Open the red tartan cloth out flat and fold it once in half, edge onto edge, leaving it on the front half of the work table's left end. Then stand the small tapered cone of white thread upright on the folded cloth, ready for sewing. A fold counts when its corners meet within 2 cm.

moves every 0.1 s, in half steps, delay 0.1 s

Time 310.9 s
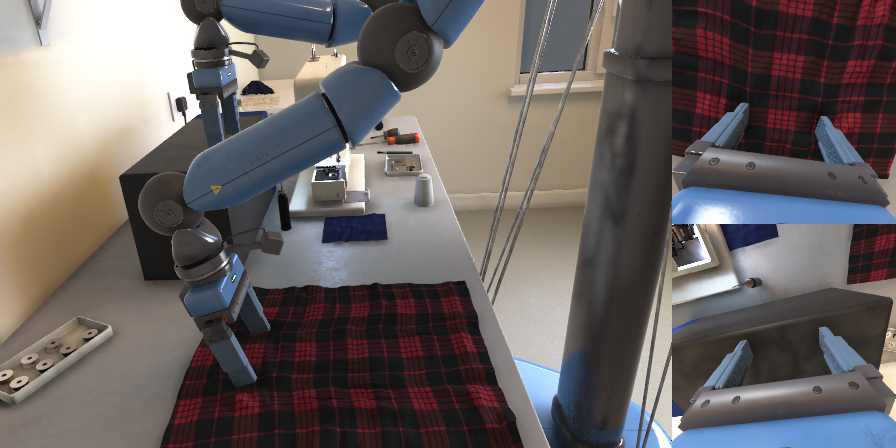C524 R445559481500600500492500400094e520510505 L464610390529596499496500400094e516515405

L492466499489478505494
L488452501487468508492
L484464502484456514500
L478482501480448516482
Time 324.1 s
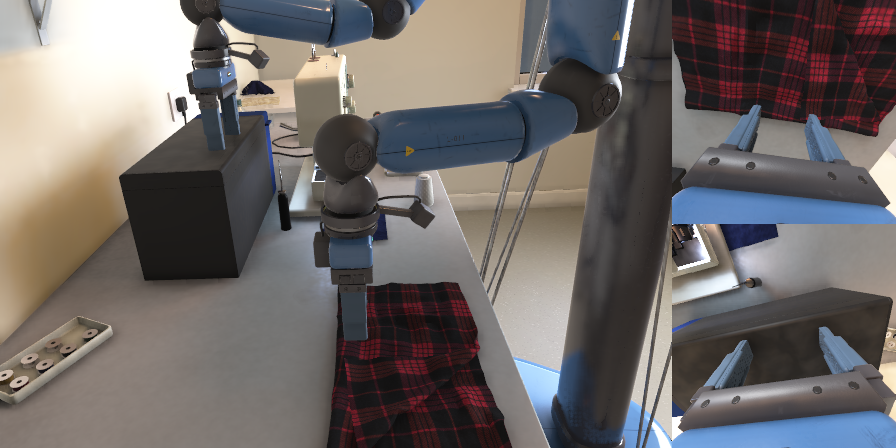C524 R444559481500600500492500400094e520510505 L500600392500600500495500400063e575535418

L499544512
L500542504
L500532500
L502520500
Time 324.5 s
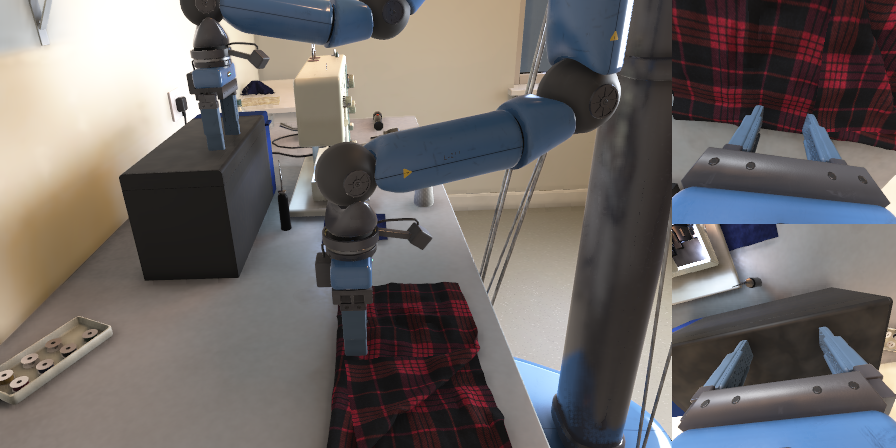C524 R444559481500600500492500400094e520510505 L500609394500600500495500400057e574535418

L512510499500500498500
L526506499499500494500
L552504500500500486500
L577504499501500478500
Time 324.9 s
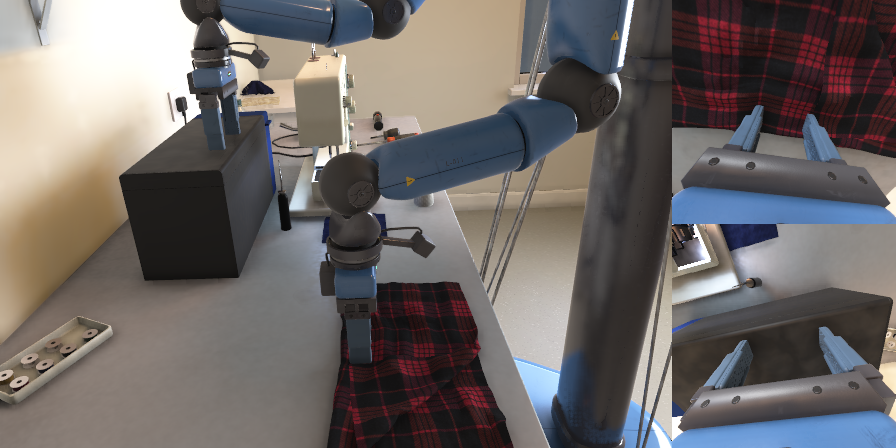C524 R444559481500600500492500400094e520510505 L503610394503600499495500400057e576535419

L599502498499500472500
L613502500498500466500
L619502500497500461500
L617502498499500462500
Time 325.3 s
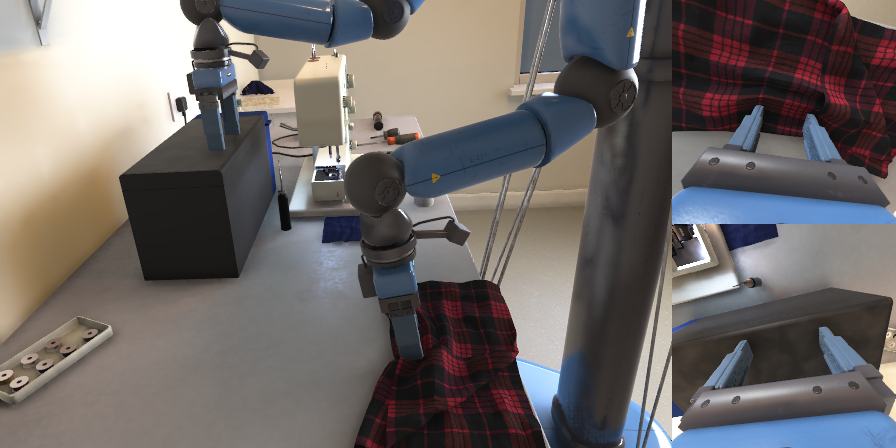C524 R444559481500600500492500400094e520510505 L521610394521598499495500400057e582534421

L603502499498500466500
L585502500498500469500
L561504499499500478500
L538504499500500486500
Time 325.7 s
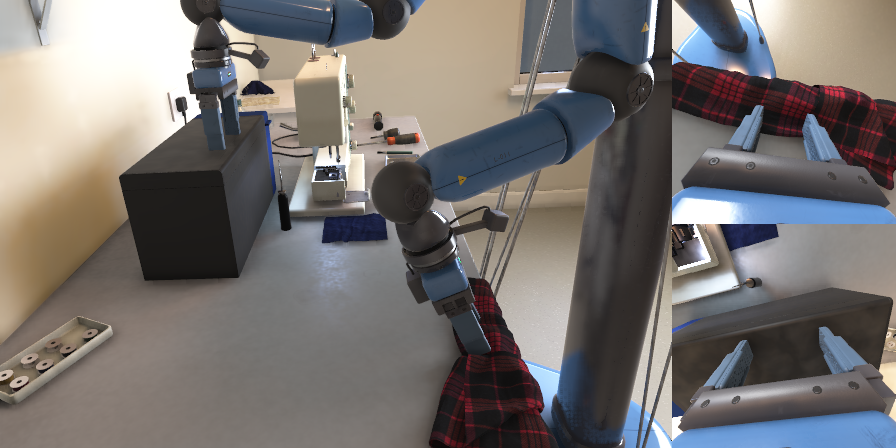C524 R444559481500600500492500400094e520510505 L542609394543590498495500400057e587533423

L522506501
L510506501
hold
hold
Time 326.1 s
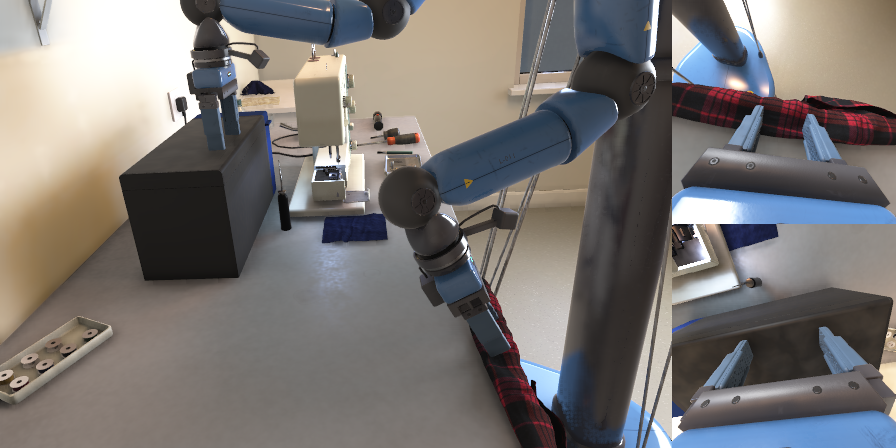C524 R444559481500600500492500400094e520510505 L546609393548587498495500400057e588533424

hold
hold
hold
hold
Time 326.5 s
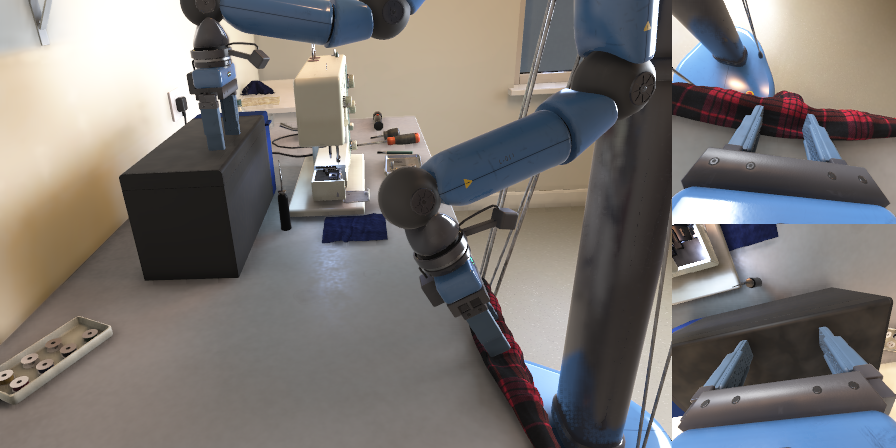C524 R444559481500600500492500400094e520510505 L546609393549587498495500400057e588533424

hold
hold
hold
hold
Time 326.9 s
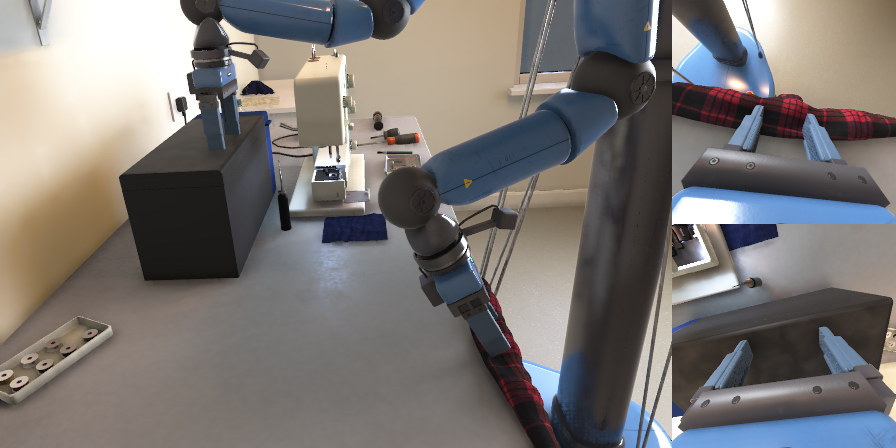C524 R444559481500600500492500400094e520510505 L546609393549587498495500400057e588533424

hold
hold
hold
hold
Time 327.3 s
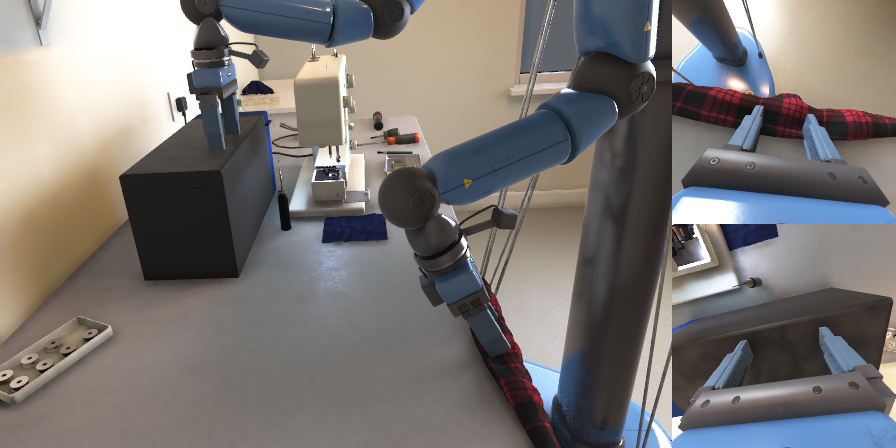C524 R444559481500600500492500400094e520510505 L546609393549587498495500400057e588533424

hold
hold
hold
hold
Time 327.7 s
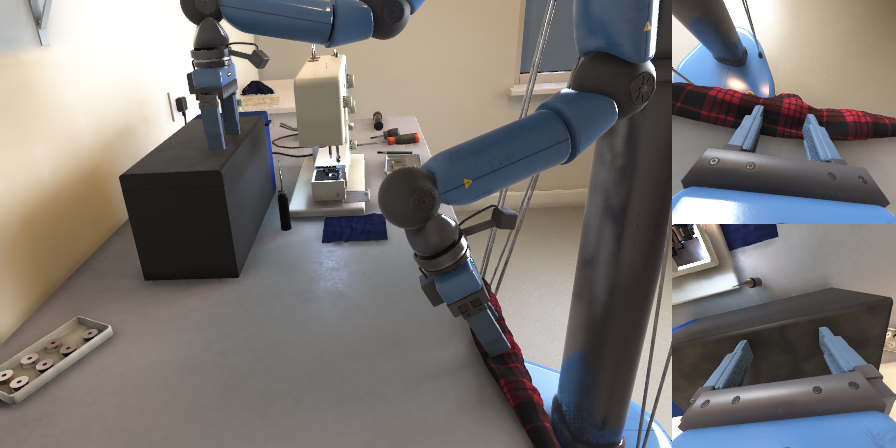C524 R444559481500600500492500400094e520510505 L546609393549587498495500400057e588533424

hold
hold
hold
L496506500
L484506500500500502500
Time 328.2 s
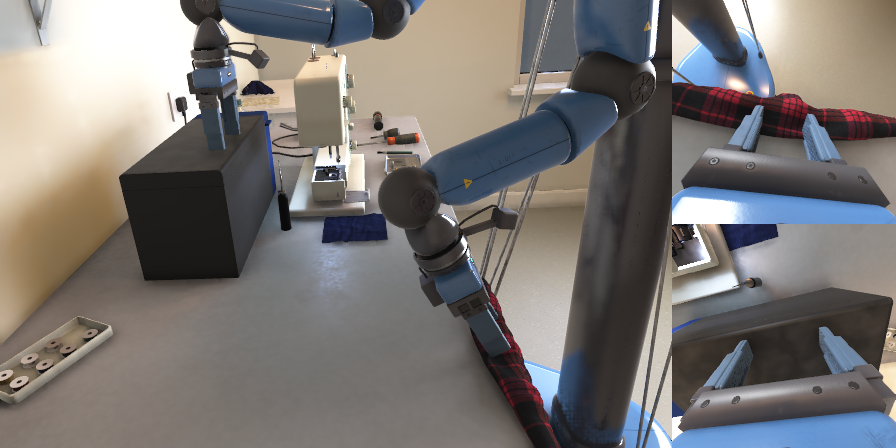C524 R444559481500600500492500400094e520510505 L546609393549587498495500400057e588533424

L464506502499500506500
L443508501501500508500
L424508499501500510500
L409508499500498514500
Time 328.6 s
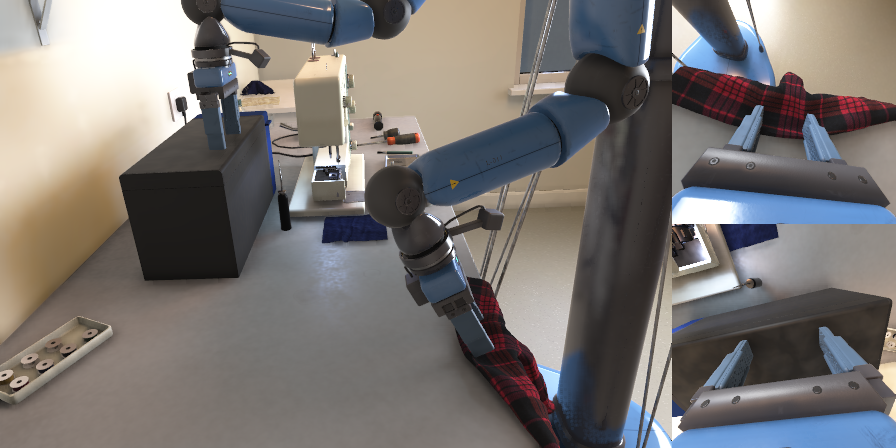C524 R445559481500600500492500400094e520510505 L537609394545589498495500400057e581534420

L403508500500500514500
L401508500501500512500
L401508500501500510500
L403508500501500510500
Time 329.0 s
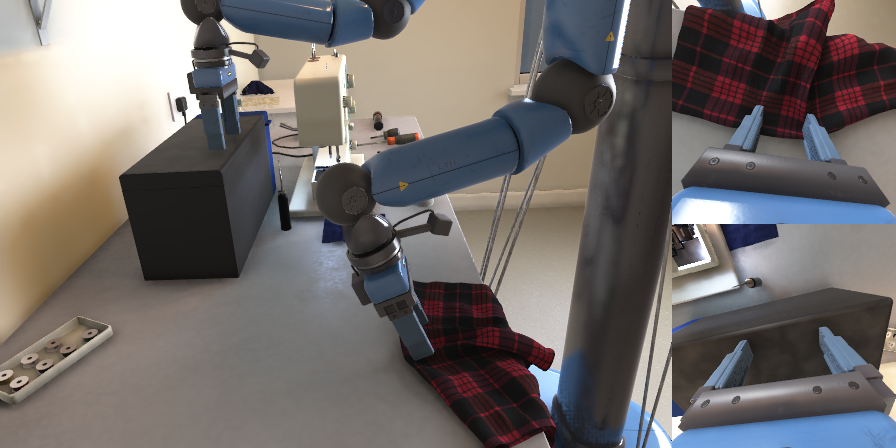C524 R445559481500600500492500400094e520510505 L519609394538592498496500400057e570535417

L405508502501500510500
L407506501501500508500
L419506500499500506500
L433506502500500504500
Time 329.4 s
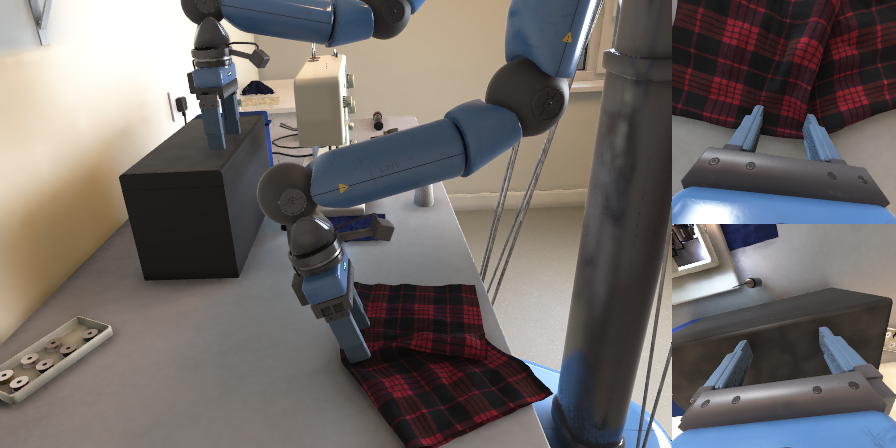C524 R445559481500600500492500400094e520510505 L496609394532595498495500400057e551532412

L454506500501500504500
L474506499
L490506501
L496506501500500502500
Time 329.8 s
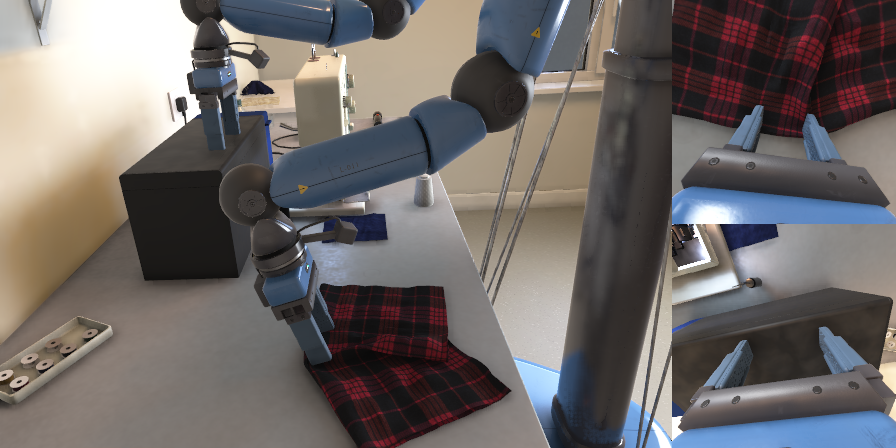C524 R445559481500600500492500400094e520510505 L487609394530595499495500400057e544531411

hold
hold
L502498498500500500497
L504488499500500502490
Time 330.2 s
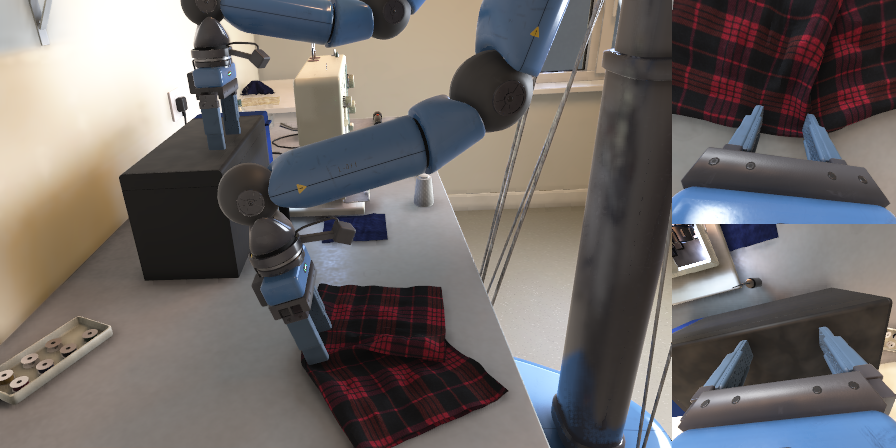C524 R445559481500600500492500400094e520510505 L487609394530596499495500400057e545531411

L508470497500500502490
L517456496500500504489
L539464491499500506500
L564482486501500506494
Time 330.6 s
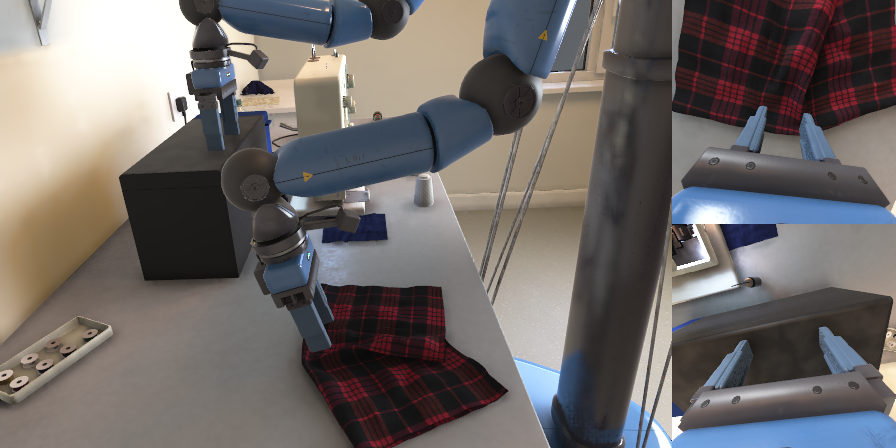C524 R444560481500600500492500400094e520510505 L490603393527596498495500400047e553533412

L577492483501500504500
L577500483500500504500
L562512485500500504500
L546522489500500504500
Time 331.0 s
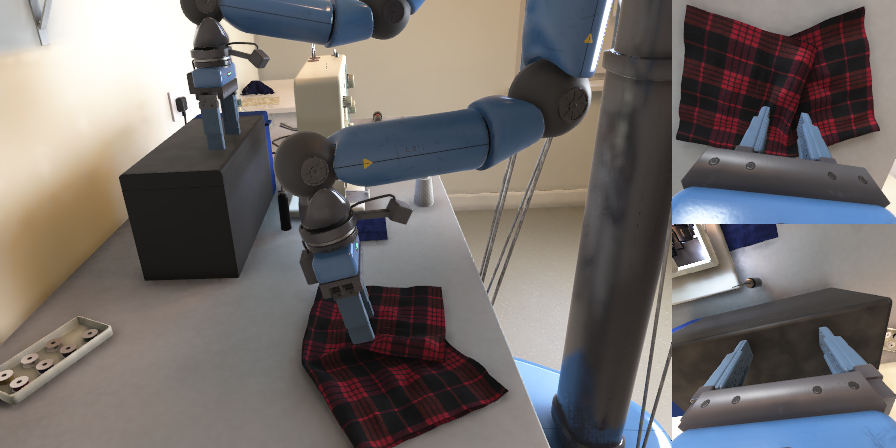C524 R445559481500600500492500400094e520510505 L506602390523597499496500400041e569535416

L525532495500500504500
L510536499500500502497
L504530500500500502500
L500522500
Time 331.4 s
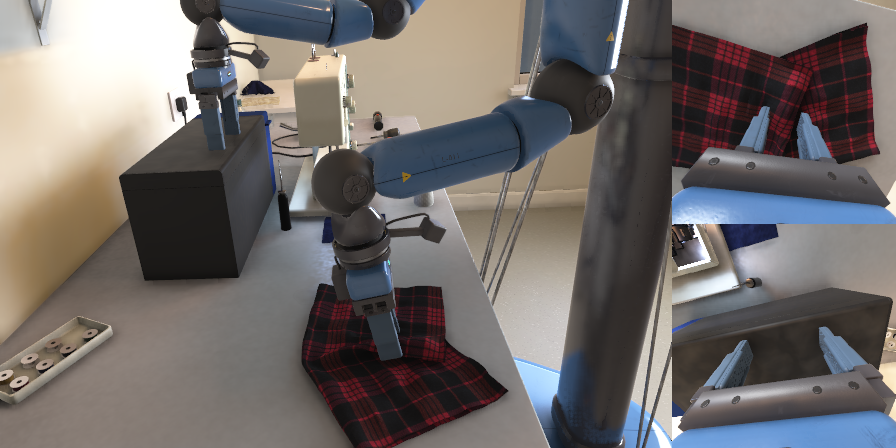C524 R444559481500600500492500400094e520510505 L511608389521598499496500400041e572535417

L500512500
L502506500500500500507
L498506498500502500500
L497506496500506500528
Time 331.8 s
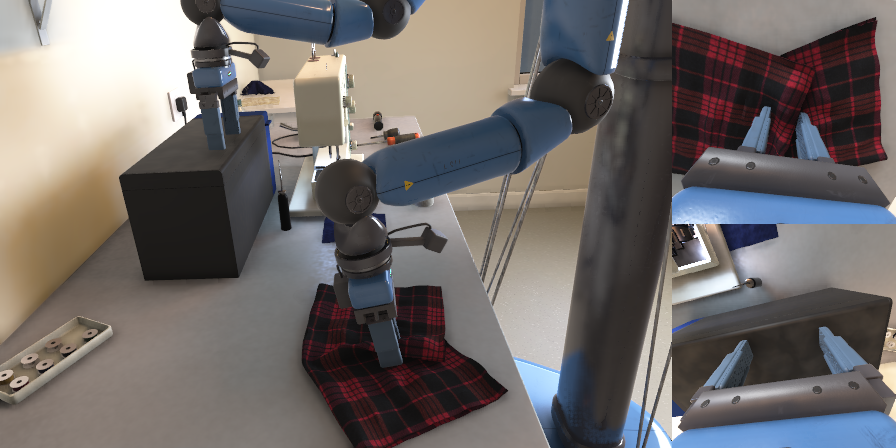C524 R445559481500600500492500400094e520510505 L511610389520598499496500400038e572535417

L491506491500512500500
L488506486500516498528
L486506484500518498500
L488506484500518500513
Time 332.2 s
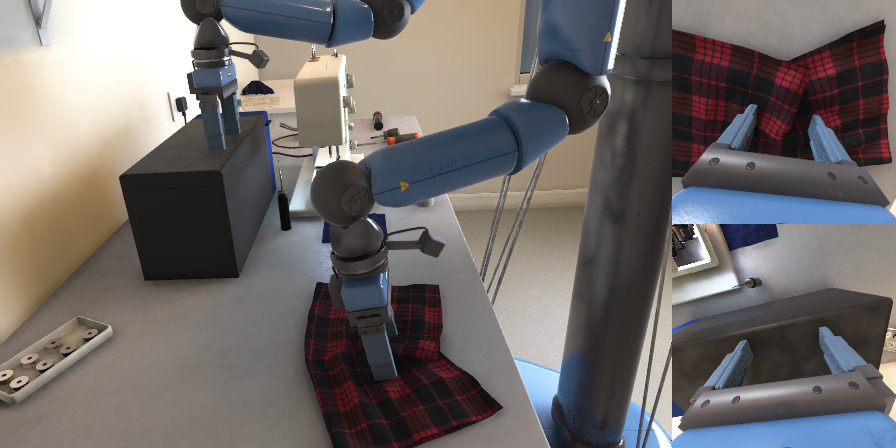C524 R445559481500600500492500400094e520510505 L508610386520598497486500401086e569535416

L489506489500514500500
L493506491500508500500
hold
L500506498
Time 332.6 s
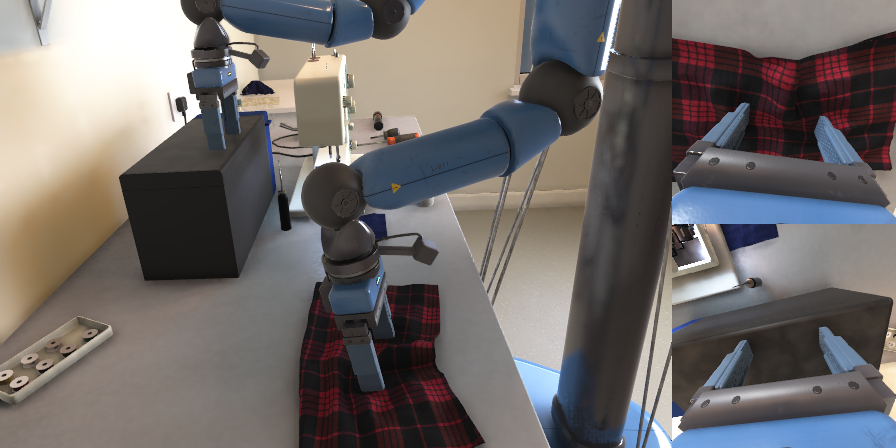C524 R445559481500600500492500400094e520510505 L506610384519598496477500403093e568535415

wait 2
L502496498
L506484499500498498490
L516472500500494498500
L526464499498488500471
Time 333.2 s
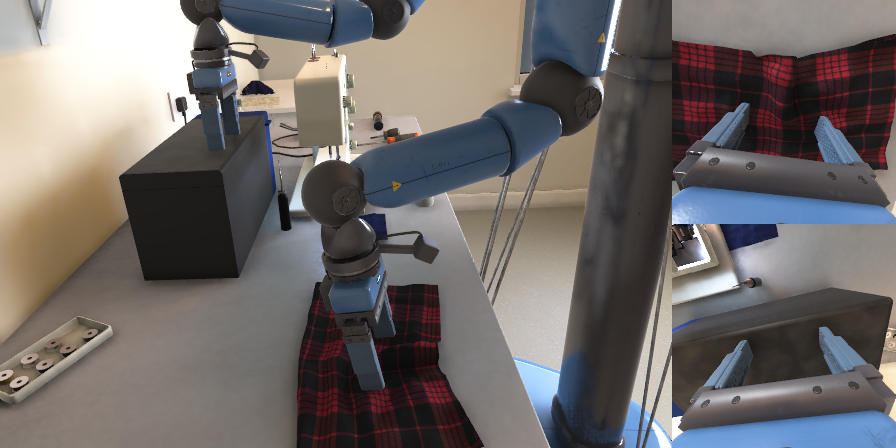C524 R444559481500600500492500400094e520510505 L507608384519598496478500402093e568535416

L538472499498484502500
L546484500498484500466
L548498500500486500500
L544510499500488500492
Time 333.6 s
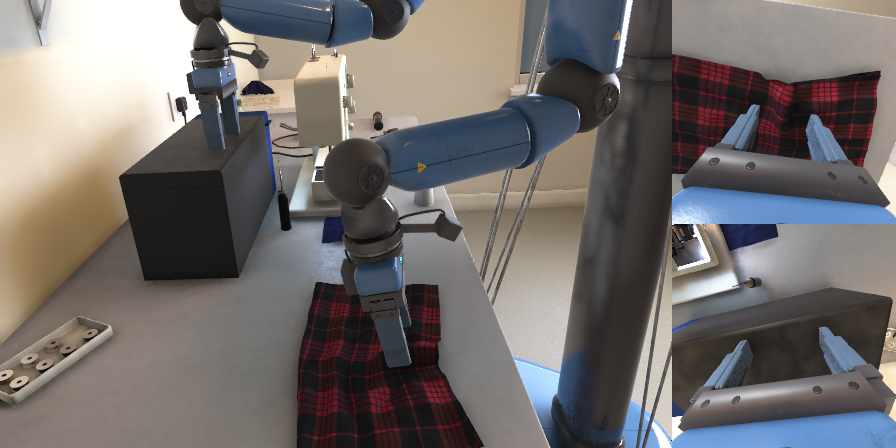C524 R445559481500600500492500400094e520510505 L516602384519598497490499401055e577535420

L532524500500490498500
L518532500
L508530499500498500500
L504524500
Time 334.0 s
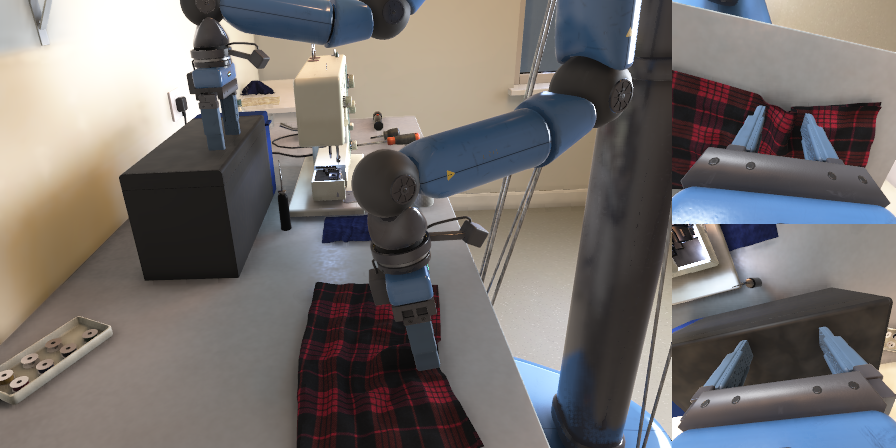C524 R444559481500600500492500400094e520510505 L522608384520598499496500400052e580534421

L502514500
L500506500500502500521
L498506498500504500500
L499506496500506500540
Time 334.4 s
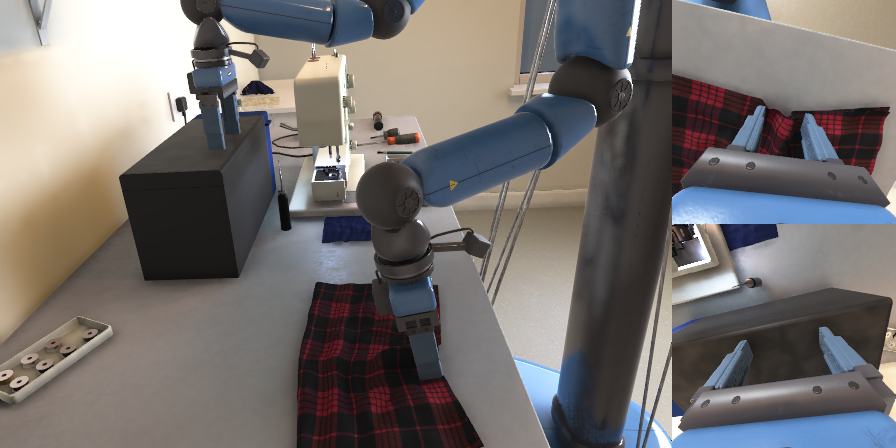C524 R445559481500600500492500400094e520510505 L522610384519598499496500400052e579534421

L497506496500506500540
L497506496500506498540
L498506498500504498528
hold
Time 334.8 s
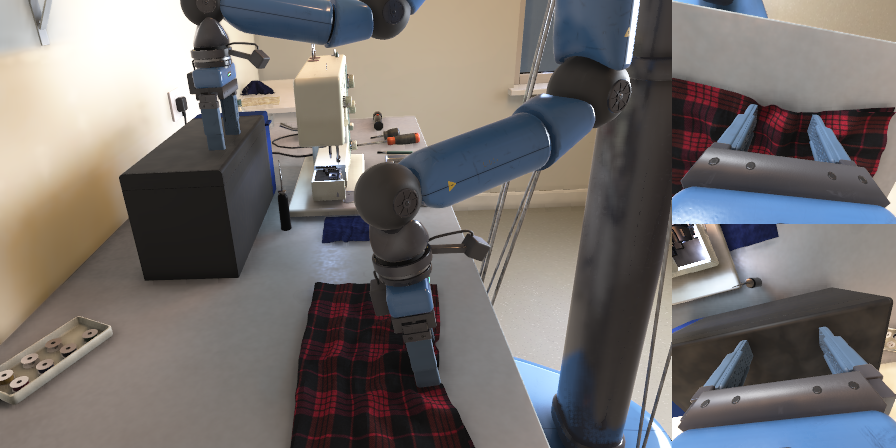C524 R444559481500600500492500400094e520510505 L521610383520598498491500400086e578534421

L502506500
hold
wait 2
L502496500
L502484500500500500497
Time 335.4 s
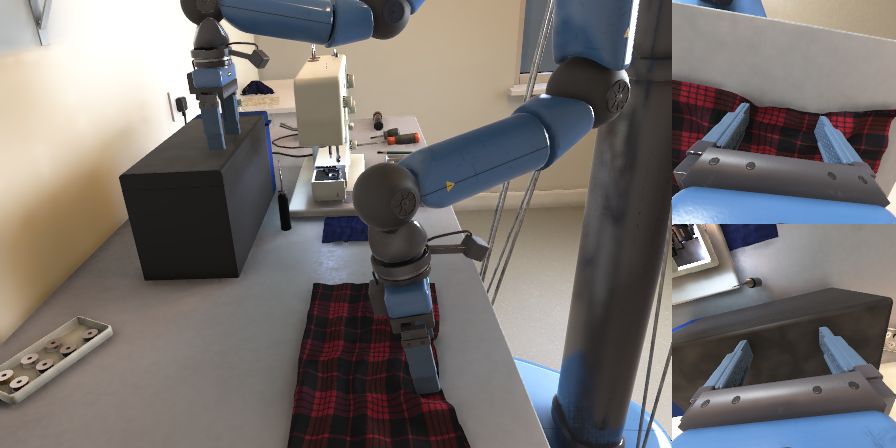C524 R444559481500600500492500400094e520510505 L522609383520598498491500400093e579534421

L501462506
L504444517500498500496
L511442546502492498500
L515448572504486499500
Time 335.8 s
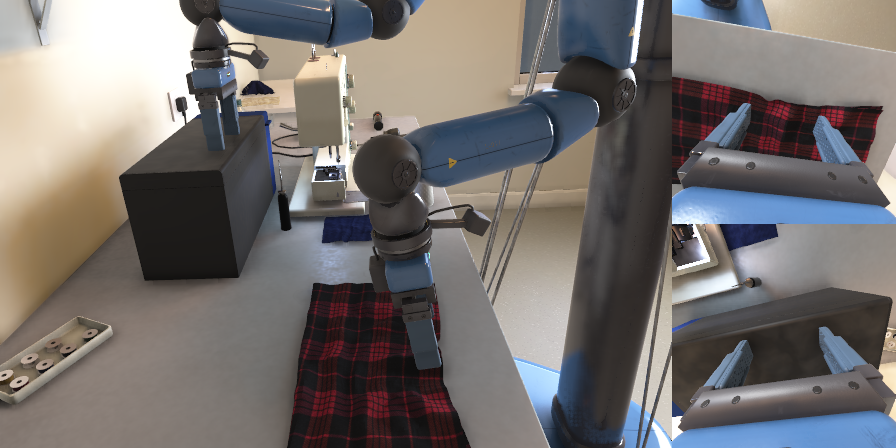C524 R444559481500600500492500400094e520510505 L522601386519598499492500400089e581534422

L517456589506484499500
L520466599506482497496
L522474603506482497500
L522478603509482495497
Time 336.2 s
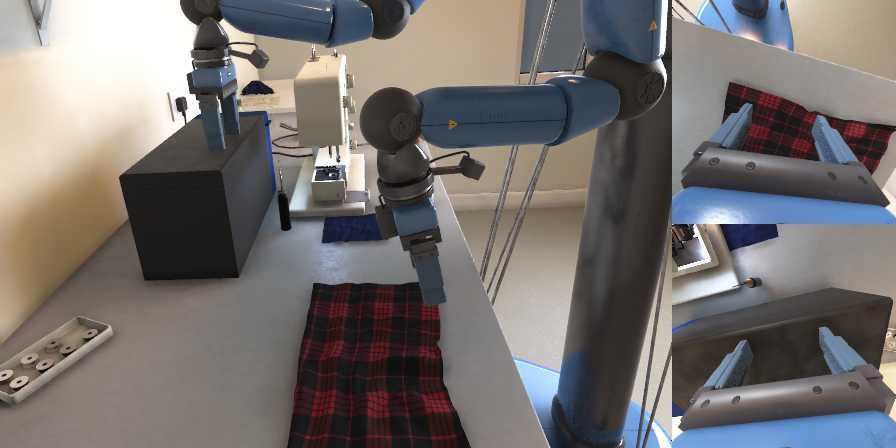C524 R444559481500600500492500400094e520510505 L526592406521598504505503400085e590533422

L519484605509482495500
L519488607507480493500
L519490607507480493500
L519494607509480491496
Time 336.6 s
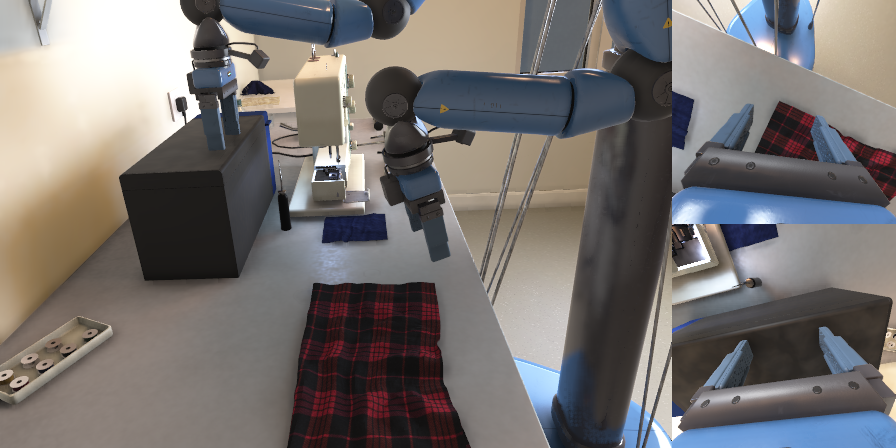C524 R444559481500600500492500400094e520510505 L530588431524596512521507402082e596531413

L519496607509482489500
L519496609507482489500
L517496609507480489500
L517498609507480489497
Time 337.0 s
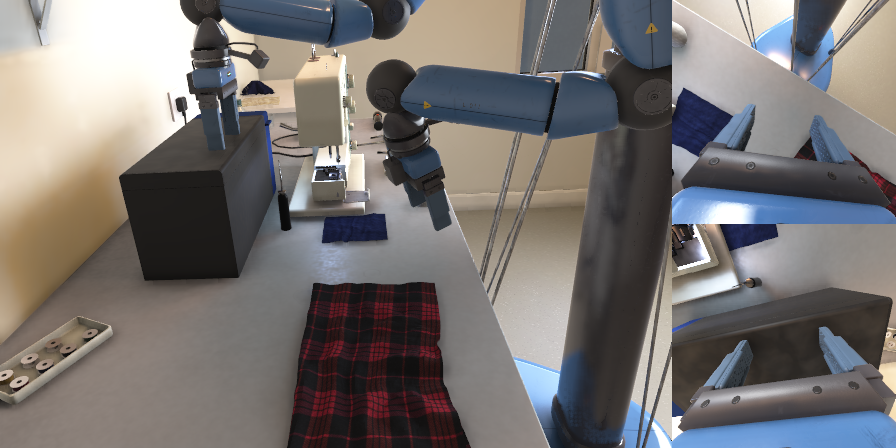C524 R444559481500600500492500400094e520510505 L534587455529594520535509407078e589533408

L517498609508482487500
L517500609506482485497
L515500609506480485500
L515500609506482487497
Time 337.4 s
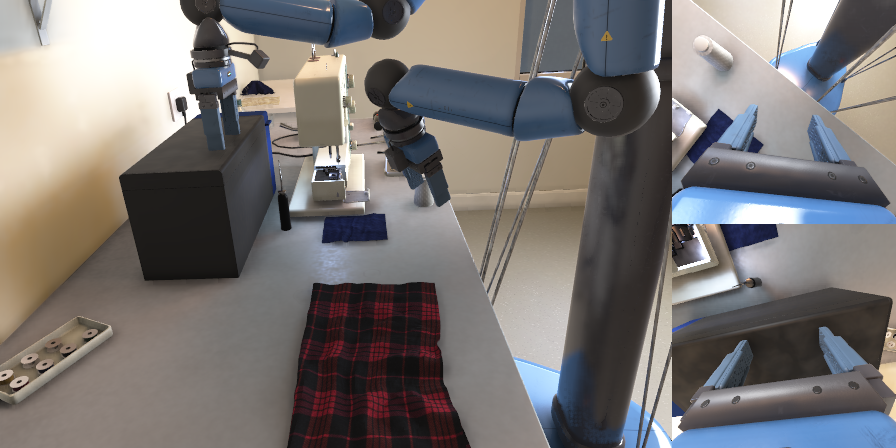C524 R444559481500600500492500400094e520510505 L538587478535590528548508413072e579534411

L517502607506482487500
L517502609506482485500
L515502607504482482500
L516502603504484484500
